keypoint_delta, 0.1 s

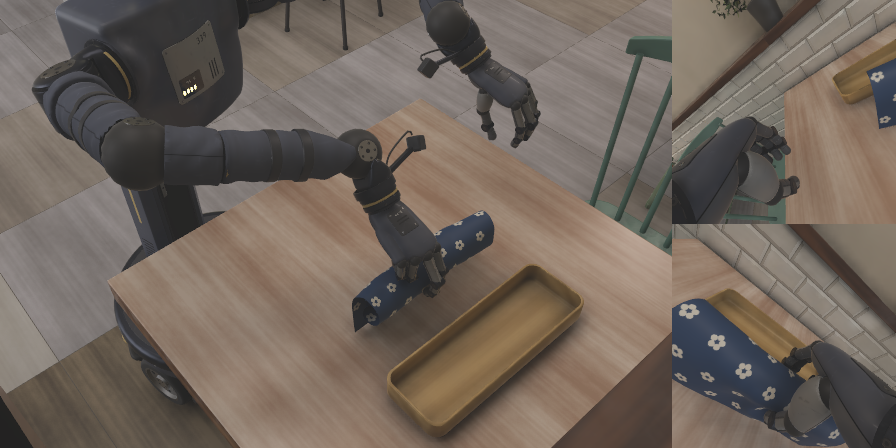R 87 883 716, 6 100 -6, 63 -9 -77, 51, tips 15 10 124, 24 76 125, 6 76 125, -10 43 56, -22 41 51. L 258 834 987, 14 99 -10, -79 17 58, 31, tips 15 -24 125, 21 -69 125, 4 -69 125, -13 -70 121, -28 -72 109. Base. Camera 1730, -3 73 69, 100 5 0

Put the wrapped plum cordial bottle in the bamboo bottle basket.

R517468481512500484493501508t502534493i499483496m499483495r500500500l500501500 L500500500497502503504500497t500500500i500500500m500500500l500500500 B500500500
